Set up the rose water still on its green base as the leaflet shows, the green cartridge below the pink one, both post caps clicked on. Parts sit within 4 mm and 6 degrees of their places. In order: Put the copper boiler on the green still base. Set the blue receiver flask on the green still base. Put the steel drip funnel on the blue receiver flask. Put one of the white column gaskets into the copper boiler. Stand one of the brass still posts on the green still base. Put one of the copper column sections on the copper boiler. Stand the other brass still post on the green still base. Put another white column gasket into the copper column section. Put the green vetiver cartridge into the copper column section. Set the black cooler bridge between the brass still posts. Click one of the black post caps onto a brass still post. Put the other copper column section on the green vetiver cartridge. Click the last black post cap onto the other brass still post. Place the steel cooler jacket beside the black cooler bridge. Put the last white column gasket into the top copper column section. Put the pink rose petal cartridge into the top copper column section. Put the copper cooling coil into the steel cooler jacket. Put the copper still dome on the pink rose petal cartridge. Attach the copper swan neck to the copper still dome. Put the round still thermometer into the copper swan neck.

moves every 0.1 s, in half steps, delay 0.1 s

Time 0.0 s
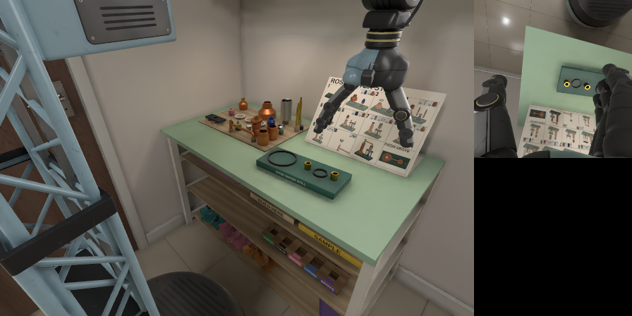C531 R572562382501600500420501561152t500408676i530590678m500590678r470590678e532385367

hold
R492486506
R478464516
R463438526
R452422533
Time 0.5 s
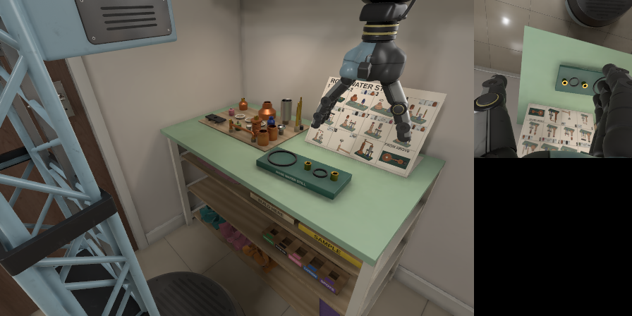C531 R569558384501600500420501560152t500408676i530590678m500590678r470590678e530383367

R449412537
R446408540
R442404542
R442402542
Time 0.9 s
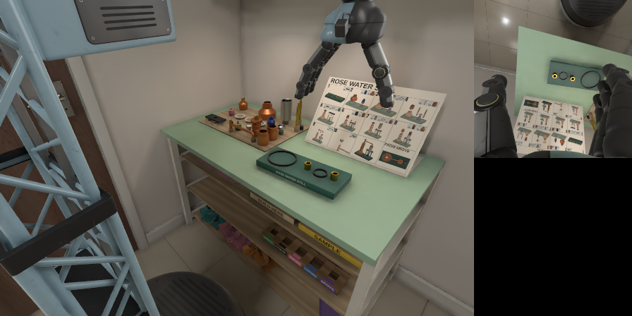C531 R559540392502600500420501561152t500408676i530590678m500590678r470590678e515368370

R442402542
R443402543
R442404542
R443402540
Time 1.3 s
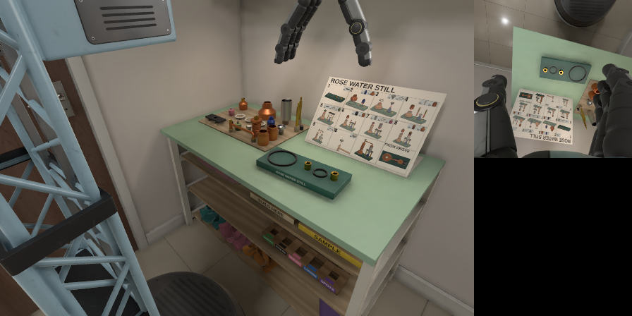C531 R547520400502600500420502561152t500408676i530590678m500590678r470590678e495354371

R446406540
R450412539
R455426533
R463438526
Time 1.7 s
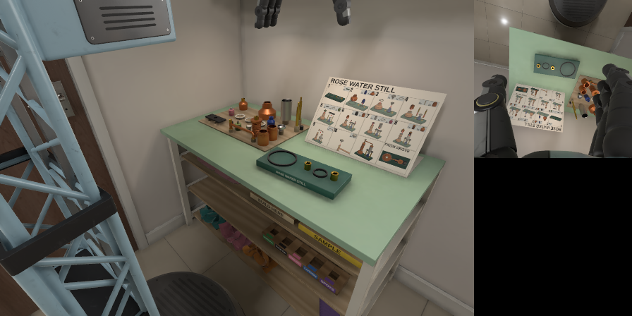C531 R536502408502600500421502561152t500408676i530590678m500590678r470590678e473345370

R477458520
hold
R500498503
hold
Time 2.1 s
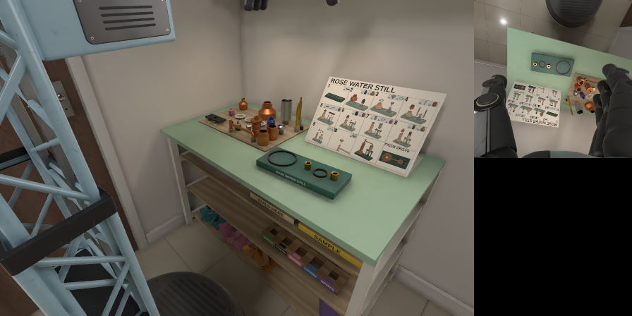C531 R532495411501600500421501561152t500408676i530590678m500590678r470590678e463342371

hold
hold
B500500505
B500500513
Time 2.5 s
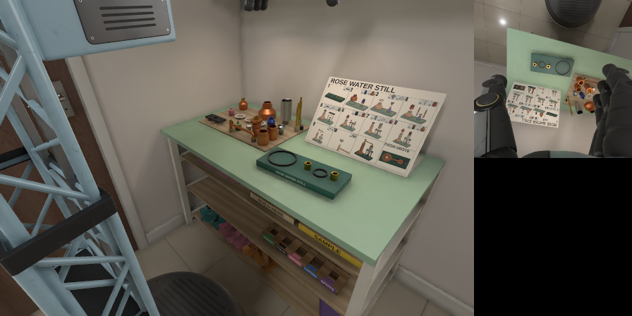C531 R532495411501600500421501561152t500408676i530590678m500590678r470590678e463342371

B500500523
B500500533
R499498501 B500500542
B500500550
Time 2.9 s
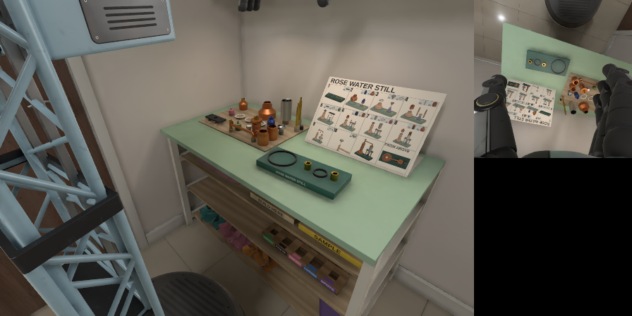C531 R528495419501600500416501555152t500408676i530590678m500590678r470590678e462342373

R499500501 B500500557
B500500564
B500500569
B500500574
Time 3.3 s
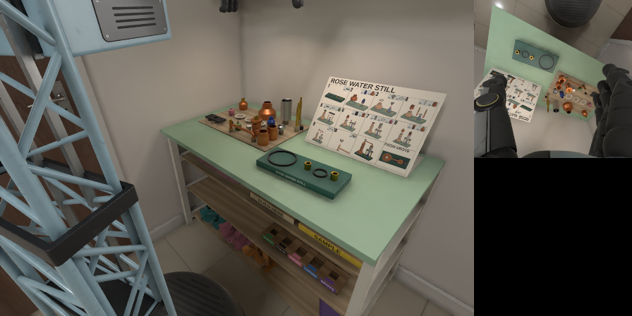C531 R515495435501600500409501540152t500408676i530590678m500590678r470590678e458342378

R498500501500498500500 B500500578
B500500582
B500500584
B500500584
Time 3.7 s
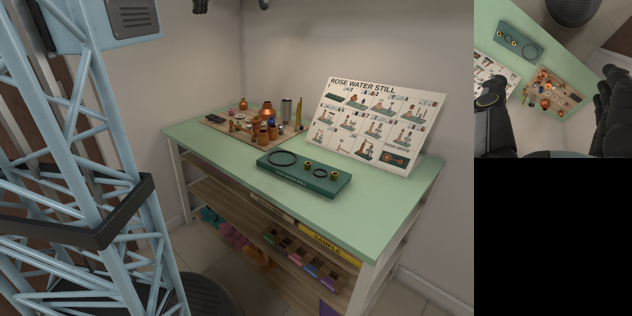C531 R495495453501600500402501519152t500408676i530590678m500590678r470590678e452342385

B500500583
B500500581
B500500579
B500500575
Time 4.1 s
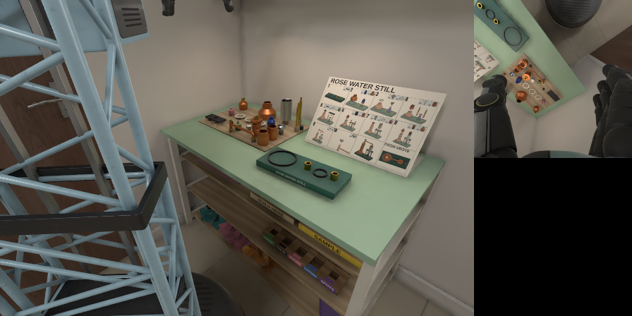C531 R470495466501600500400501496152t500408676i530590678m500590678r470590678e444342390

B500500571
B500500565
B500500558
R502498500 B500500550
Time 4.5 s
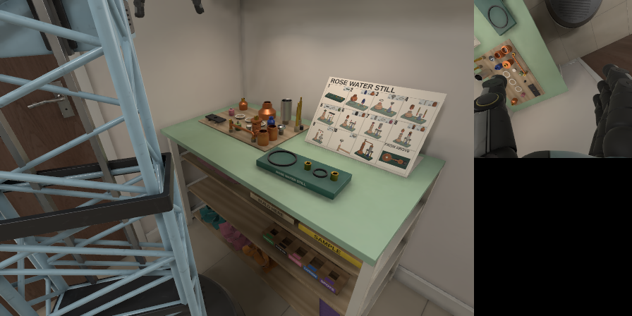C531 R447495473501600500403501476152t500408676i530590678m500590678r470590678e436342393

B500500542
B500500533
R502500498 B500500524
R502500498500502500500 B500500515
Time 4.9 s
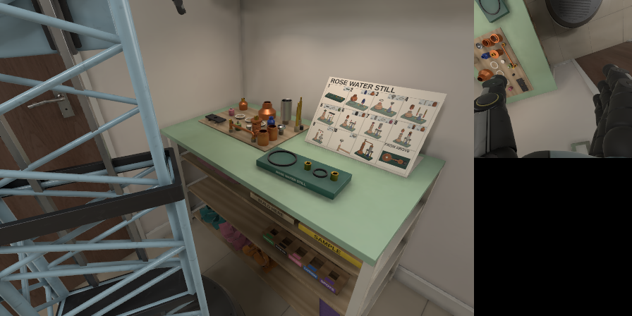C531 R434494475501600501406501466152t500408676i530590678m500590678r470590678e431342394

B502500506
R502500500 B510500501
B523500499
B537500499
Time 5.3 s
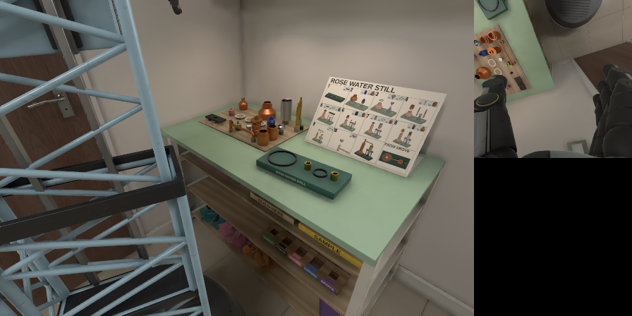C531 R431494476500600501406501465152t500408676i530590678m500590678r470590678e429342396

B550500499
B559500499
B565500499
B565500499
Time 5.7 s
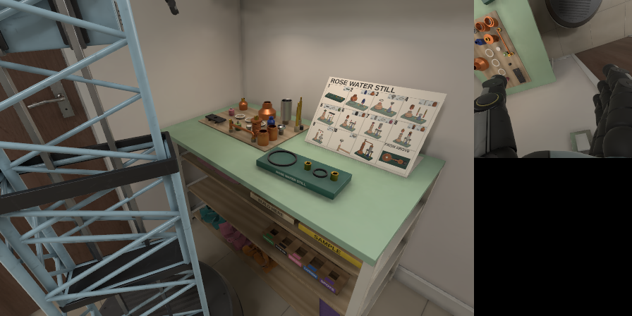C531 R424494496500600501406501465152t500408676i530590678m500590678r470590678e423342413

B563500499
B556500499
B546500499
R500500498 B532500500
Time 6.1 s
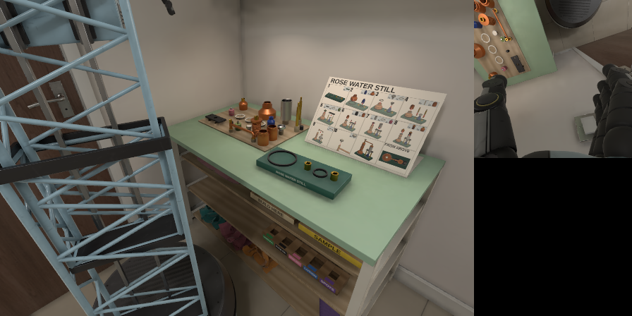C531 R416495519501600500406501465152t500408676i530590678m500590678r470590678e414342436

B517500500
B506500498
B501500491
B500500482
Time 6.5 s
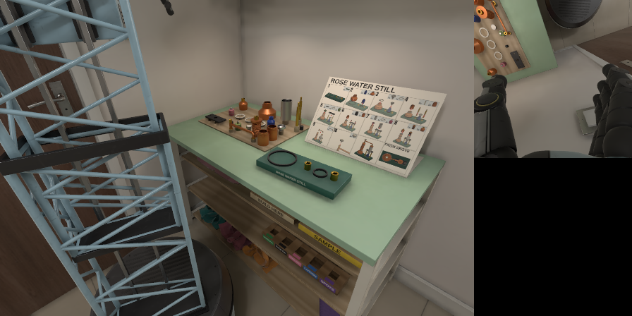C531 R414495525501600500406501465152t500408676i530590678m500590678r470590678e412342445

B501500473
R502500500 B501500465
B502500457
B502500449
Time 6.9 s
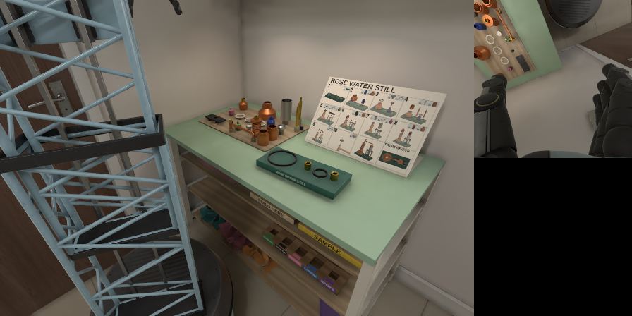C531 R424495524501600501404501473152t500408676i530590678m500590678r470590678e414342445

R502500500 B503500442
B503500436
B503500430
B503499425
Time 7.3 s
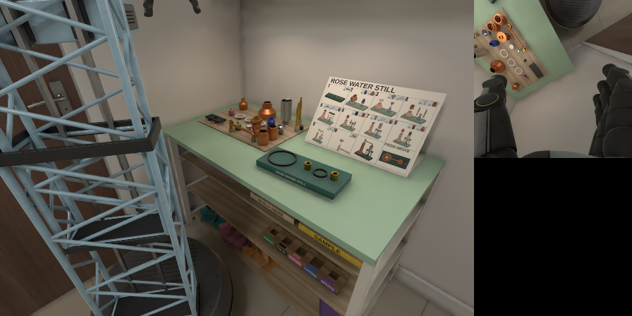C531 R444495521501600500401501489152t500408676i530590678m500590678r470590678e420342444

B504499421
R502500500 B504499419
B504499417
B504499416
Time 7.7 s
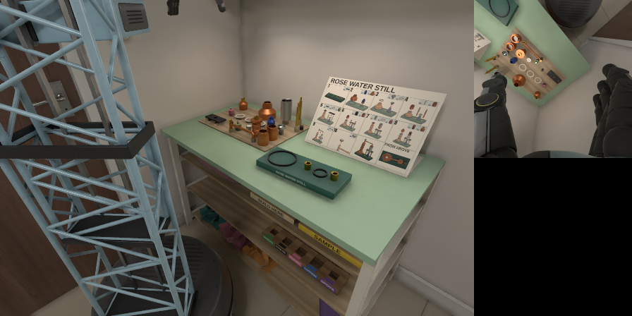C531 R469495511501600500401501512152t500408676i530590678m500590678r470590678e429342441

B505499416
B504499417
B504499418
B504499421
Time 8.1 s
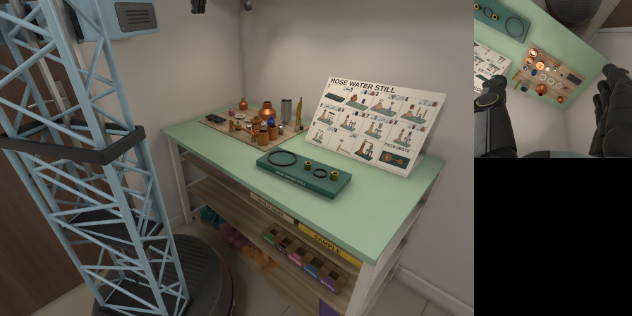C531 R492495495501600500406501534152t500408676i530590678m500590678r470590678e437342437

B504499425
B503500430
B503500434
B503500440
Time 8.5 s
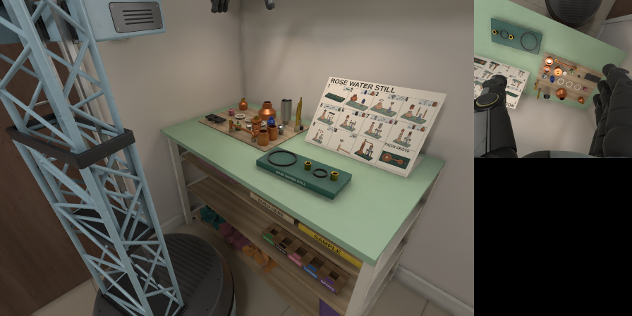C531 R509495477501600500415501553152t500408676i530590678m500590678r470590678e443342431

R499500501 B502500447
B502500455
B502500463
B501500472
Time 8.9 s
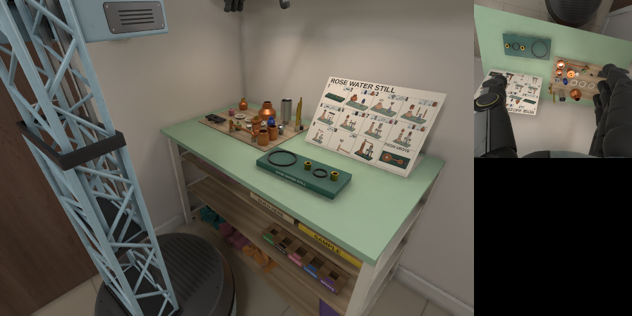C531 R518495462501600500424501565152t500408676i530590678m500590678r470590678e446342426

B501500480
B500500489
R499498502
hold
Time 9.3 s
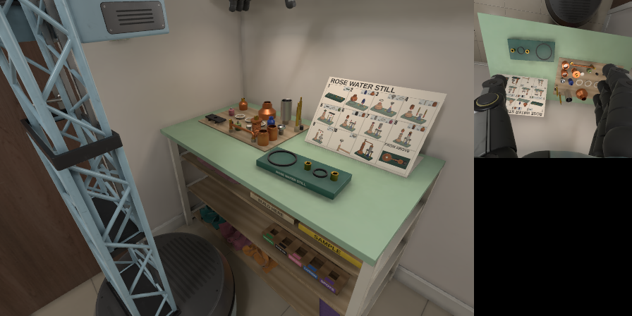C531 R520495457501600500427501568152t500408676i530590678m500590678r470590678e448342424

R499500502
hold
hold
hold
